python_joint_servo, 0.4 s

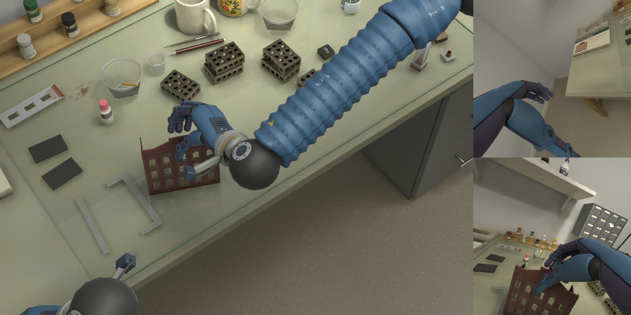R joints -38 133 40 111 45 -82 141, 835 -422 179, 56 -15 -81, 32 -87 38, 38, tips 15 14 144, 23 67 142, 6 67 142, -10 68 137. L joints 94 17 -55 80 47 -98 46, 908 33 263, 0 0 -100, -100 0 0, 116, tips 15 27 139, 23 -111 142, 6 -111 142, -10 -112 137. Torso joints 223. Camera 570 402 1410, 10 -54 -83, -99 -17 -1
right.servo_j([-0.660, 2.320, 0.699, 1.937, 0.791, -1.432, 2.455])
right.gripper.move(0.038)
right.move_thumb(0.015, 0.014, 0.144)
right.move_index(0.023, 0.067, 0.142)
right.move_middle(0.006, 0.067, 0.142)
right.move_ring(-0.010, 0.068, 0.137)
left.servo_j([1.648, 0.304, -0.954, 1.388, 0.817, -1.716, 0.802])
left.gripper.move(0.116)
left.move_thumb(0.015, 0.027, 0.139)
left.move_index(0.023, -0.111, 0.142)
left.move_middle(0.006, -0.111, 0.142)
left.move_ring(-0.010, -0.112, 0.137)
torso.move(0.223)

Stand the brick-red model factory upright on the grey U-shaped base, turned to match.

right.servo_j([-0.661, 2.320, 0.699, 1.938, 0.790, -1.432, 2.457])
right.move_thumb(0.015, 0.015, 0.144)
right.move_index(0.023, 0.068, 0.142)
right.move_middle(0.006, 0.068, 0.142)
